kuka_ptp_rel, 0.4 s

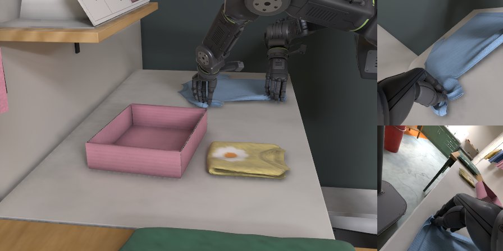R joints 67 41 -83 129 79 -61 -14, 326 -14 14, 1 -5 -100, -15 99 -5, 0, tips 13 36 105, 18 45 106, 2 42 106, -10 39 103, -23 40 92. L joints 114 31 -142 101 -44 12 145, 527 88 16, 3 -4 -100, -46 89 -5, 0, tips 14 -34 105, 19 -43 106, 3 -39 105, -10 -38 102, -23 -40 92. Torso joints 618. Base. Camera 195 1299 429, 29 -88 -37, -95 -31 -1

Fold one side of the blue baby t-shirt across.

R: PTP_REL {A1 0.95, A2 0.34, A3 0.88, A4 0.74, A5 1.30, A6 -0.75, A7 0.41}
L: PTP_REL {A1 1.20, A2 0.31, A3 3.39, A4 -0.80, A5 1.13, A6 5.20, A7 -1.92}
